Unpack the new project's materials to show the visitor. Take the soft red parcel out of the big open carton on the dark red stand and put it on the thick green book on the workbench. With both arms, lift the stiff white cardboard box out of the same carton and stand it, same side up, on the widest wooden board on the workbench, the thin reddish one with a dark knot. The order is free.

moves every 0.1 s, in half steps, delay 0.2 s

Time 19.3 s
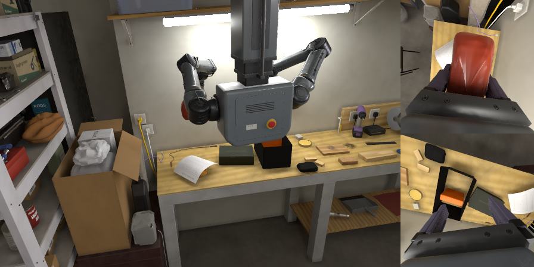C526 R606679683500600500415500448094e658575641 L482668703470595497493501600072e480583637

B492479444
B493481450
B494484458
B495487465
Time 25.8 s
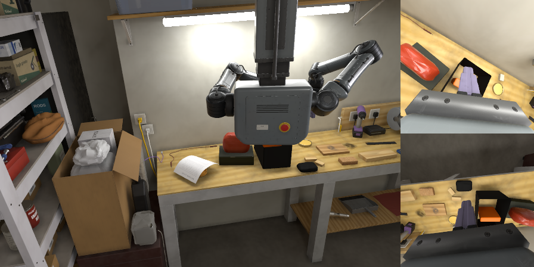C526 R659679655500600500403500478000e695575599 L594689725492577563591480537000e539602655

L547472508512530504500e498490498
L536480506510522504500e496500501
L523488506506514501500e495504503
L512494504502508500500e495502503
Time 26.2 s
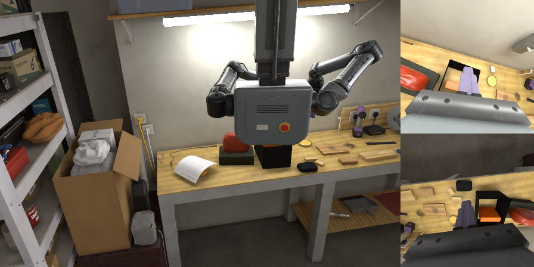C526 R659679655500600500403500478000e695575599 L605683727505571570597481512000e540599654

hold
hold
R500500500
hold
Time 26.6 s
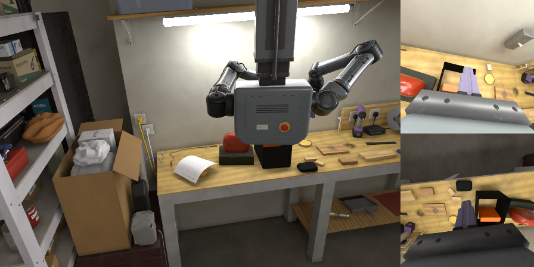C526 R659679655500600500403500478000e695575599 L608681728510569571598482505000e539600655

R502498500
R506496503
R512496504502498500500
R519494505504498503500
R525490506506498503500e510498475
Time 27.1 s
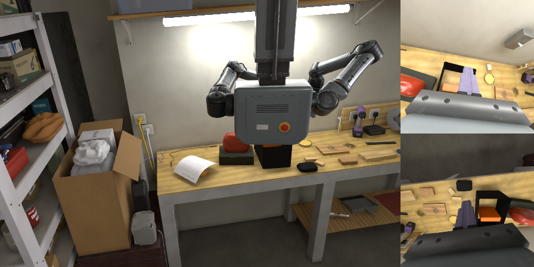C526 R660679655500600500403500477000e695575598 L608681728510570571598481505000e539600655

R531486509508496503500e509494471
R537484510508496503500e513496470
R541482509508496503500e516498464
R545482510510494504500e519502461
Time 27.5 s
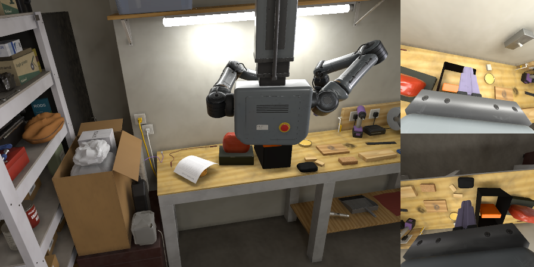C526 R666676657498600505403499475000e697575594 L608681728510570571598481505000e539600655

R551482509512492504500e522506455
R555482509513490506500e522508451
R556482507515490507500e523512447
R558482506515490507500e523516445
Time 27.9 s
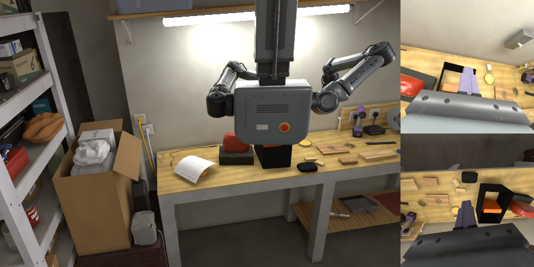C526 R677672659494599512405498470000e702575585 L608681728510569571598481505000e539600655

R558486504517488505500e523522445
R559490502519484505500e524528443
R557492501521484506500e524534443
R552496503523482506500e523540447
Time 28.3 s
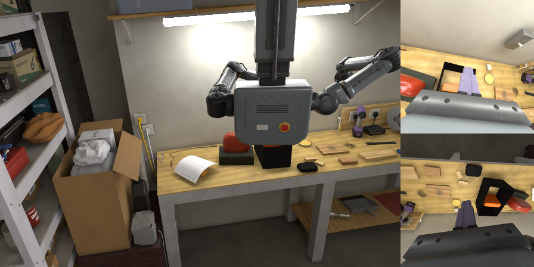C526 R689669660487596524408497461000e707579573 L608681728510570571598481505000e539600655

R548502504523480506500
R544508505526478504500
R535514508528476505500
R526520512528474503500e521566469
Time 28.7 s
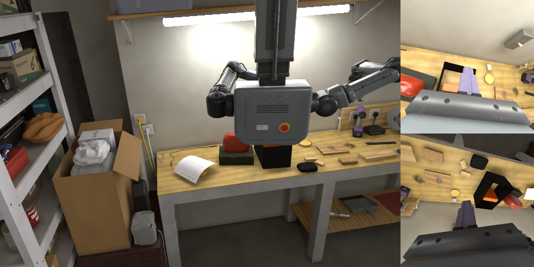C526 R701668661478590538415501448000e712587561 L608681728510570571598481505000e539600655

R519524517530472501500e518568479
R508528524531470499500e516572487
R499530530533468495500e513570496
R491532539534468493500e511568506
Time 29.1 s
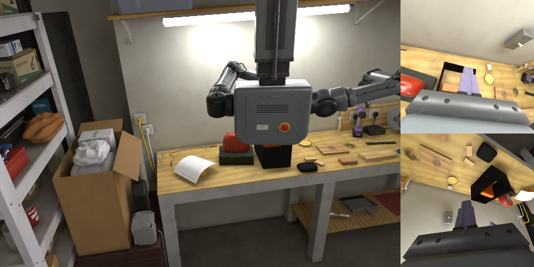C526 R706673664467580551427513433000e716601554 L608681728510570571598481505000e539600655

R487536542532470491500e510568516
R480536549532470489500e506562525
R470536556533470487500e502562535
R464536559531468483500e501556543
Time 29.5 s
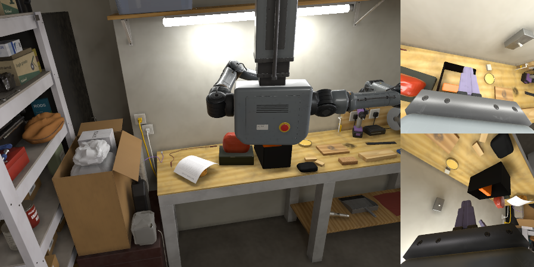C526 R704680672458568560446534423000e719617556 L608681728510570571598481505000e539600655

R455528565532466479500e497544554
R445522574535464475500e495538566
R439518573535464475500e491530565
R442512567533464473500e489520567
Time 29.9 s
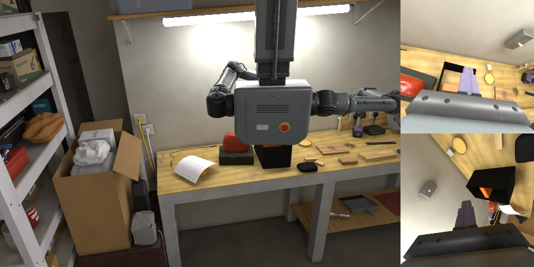C526 R697687684451560563468555423000e719629565 L608681727509570571598481505000e539600655

R438506569532464469500e486510573
R428508569532464467500e482506574
R418512565532462467500e477498575
R415514559530460464500e474488581
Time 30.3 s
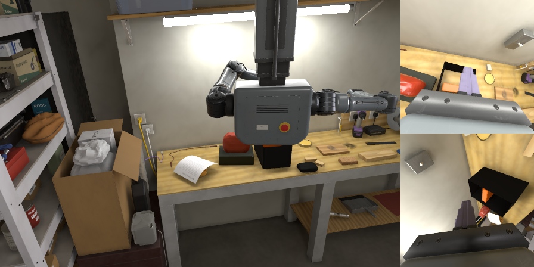C526 R681690702445555563507578438000e716634581 L608681728509569571598481505000e539600655

R418508555531460463500e471482578
R427504551531462461500e470476572
R438500546529464460500e467466563
R448494544527464460500e465464563
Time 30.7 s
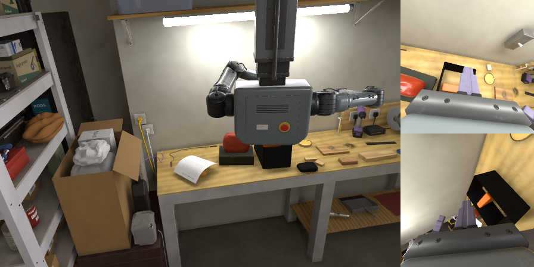C526 R663692715441556558544583465000e710632598 L608681728509569571598481505000e539600655

R459488542527466462500e466460557
R467488537527468462500e468460547
R478488535525472462500e469456541
R486486534522476463500e470458536
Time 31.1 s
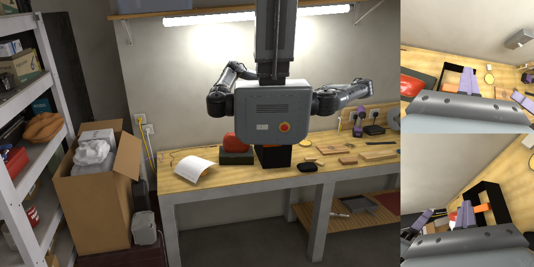C526 R652691724443561555572569498000e703624612 L608681728509569571598482505000e539600655

R496482534520480467500e471460530
R499484528517482468500e471462526
R502482527517484470500e474464520
R504478525514486474500e477468516
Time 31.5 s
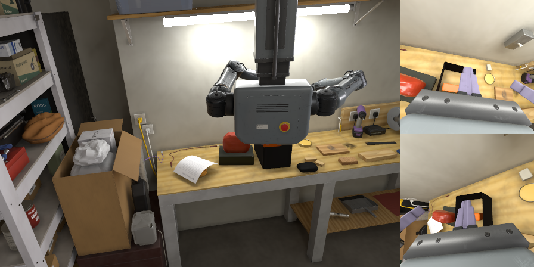C526 R650687731451567556586545522000e696615620 L608681728509570571598481505000e539600655

R507480521512488478500e480472513
R507484517509490481500
R506486513509492485500
R505488509506494489500
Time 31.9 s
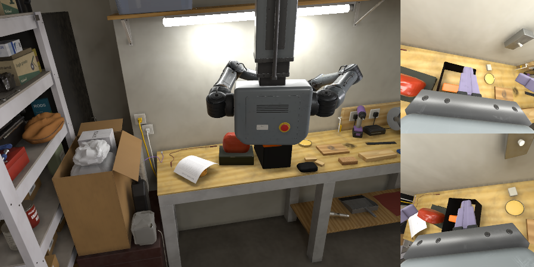C526 R651683736458569559590525535000e691608624 L608681728509570571598481505000e539600655

R501494506
R499498504502500498500
R502500500500500498500
hold
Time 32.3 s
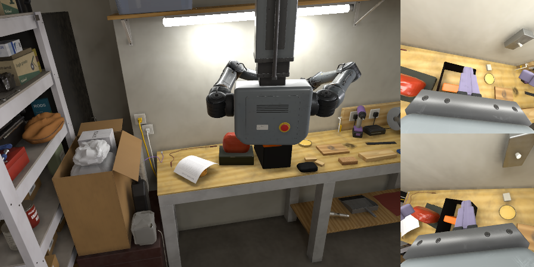C526 R652681738460570560590518539000e689605625 L608681728509569571598481505000e539600655

R500498500500500500500
hold
R500500500 B500501503
B501503509
B502505519
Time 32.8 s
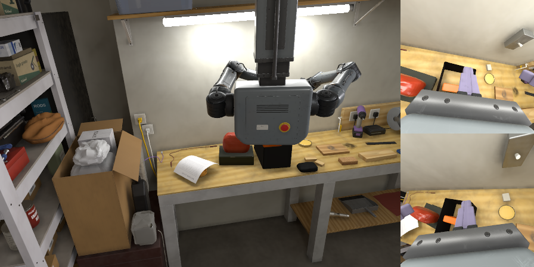C526 R652681738461570560590517539000e689605625 L608681728510570571598481505000e539600655

B503508529
B504510538
B504512545
B504515553
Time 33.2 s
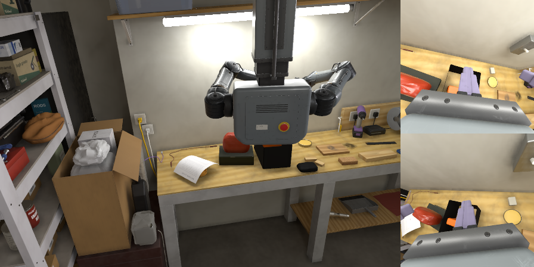C526 R640681743458570558588517544000e683605632 L597681730506570572598481510000e532600654

B505517560
B506518566
B506519571
B506520574
